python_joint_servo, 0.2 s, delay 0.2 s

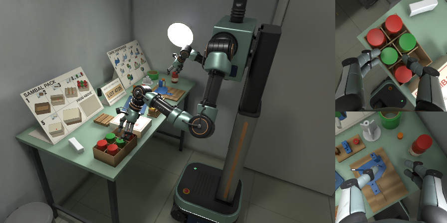R joints -6 20 121 2 -88 128, 474 -357 141, 46 -25 -85, -51 -86 -2, 57, tips 0 -38 145, 12 36 147, -12 37 146. L joints -8 35 117 12 -90 147, 446 434 125, 32 33 -89, 70 -71 -1, 49, tips 0 33 145, 12 -32 146, -12 -35 147. Torso joints 756. Base. Camera -57 1219 847, 28 -80 -54, -93 -36 6
right.servo_j([-0.108, 0.342, 2.118, 0.028, -1.536, 2.237])
right.gripper.move(0.057)
right.move_thumb(0.000, -0.038, 0.145)
right.move_index(0.012, 0.036, 0.147)
right.move_middle(-0.012, 0.037, 0.146)
left.servo_j([-0.141, 0.613, 2.038, 0.209, -1.566, 2.564])
left.gripper.move(0.049)
left.move_thumb(0.000, 0.033, 0.145)
left.move_index(0.012, -0.032, 0.146)
left.move_middle(-0.012, -0.035, 0.147)
torso.move(0.756)
base.move(0.000, 0.000, 0.000)

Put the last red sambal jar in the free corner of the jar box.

right.servo_j([-0.002, 0.392, 1.979, -0.012, -1.627, 2.484])
right.move_index(0.012, 0.037, 0.147)
left.servo_j([-0.176, 0.593, 2.204, 0.219, -1.557, 2.378])
left.move_thumb(0.000, 0.034, 0.145)
left.move_middle(-0.012, -0.033, 0.147)
